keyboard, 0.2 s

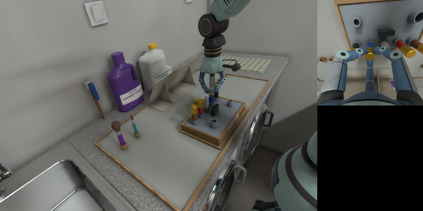R 168 354 601, 0 100 -1, -96 0 -27, 20, tips 0 -18 146, 15 9 146, -16 9 146. Base. Camera 475, -8 55 83, 99 15 0

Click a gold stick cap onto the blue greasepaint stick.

> r8 z18 thumb 0 -11 0 index 8 5 0 middle -9 5 0
